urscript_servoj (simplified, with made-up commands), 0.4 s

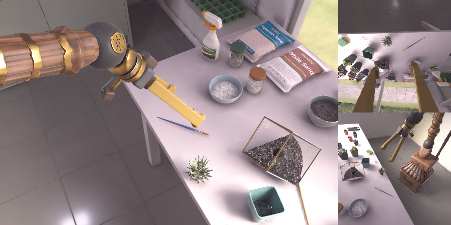R joints -6 11 108 -30 36 38, 854 -4 347, 49 -25 -84, 23 96 -15, 124. Camera 459 -363 1029, 41 43 -80, 70 -71 -2
servoj([-0.1089, 0.1845, 1.8859, -0.5234, 0.6361, 0.6599])
rq_move(29)

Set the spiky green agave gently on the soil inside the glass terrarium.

servoj([0.0315, 0.1421, 2.0593, -0.7594, 0.3433, 0.7612])
